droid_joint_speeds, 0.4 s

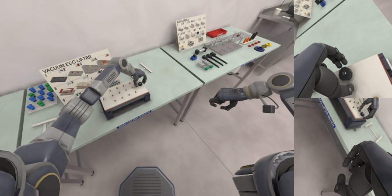R joints 85 75 -83 89 108 -79 -65, 421 -363 192, 1 0 -100, 42 91 1, 7, tips 17 30 107, 18 63 108, 7 43 74, -10 40 66, -21 39 59. L joints 11 63 -52 45 63 -62 -31, 666 47 120, 0 1 -100, -64 77 1, 44, tips 15 -17 125, 24 -76 126, 6 -76 125, -10 -41 65, -22 -39 59. Torso joints 671. Base. Head 0 52. Camera 110 -2 675, 61 0 -79, 0 -100 0

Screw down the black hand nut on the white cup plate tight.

[0.00, 0.00, 0.00, -0.01, 0.00, 0.00, 0.00, 0.92, 0.000, 0.000, 0.000, 0.000, 0.000, 0.000, 0.000, 0.000, 0.000, 0.000, 0.000, 0.000, 0.000, 0.000, 0.000, -0.23, -0.32, 0.24, 0.51, -1.71, -0.25, 2.37, 0.54, 0.000, 0.000, 0.000, 0.000, 0.000, 0.000, 0.000, 0.000, 0.000, 0.000, 0.000, 0.003, 0.000, 0.000, 0.000, 0.002, 0.000, 0.000, 0.000, 0.00, 0.00]
